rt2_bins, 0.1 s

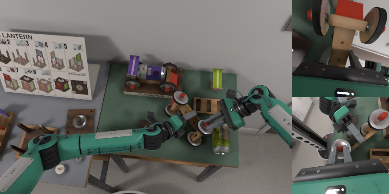R 429 -407 131, -16 78 -61, 98 5 -19, 16. L 485 -354 62, 44 -79 -42, 21 -37 91, 51. Camera 142 -183 1046, 42 0 -91, -9 -100 -4

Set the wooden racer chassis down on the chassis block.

0 128 128 128 128 128 128 180 128 128 128 128 128 128 159
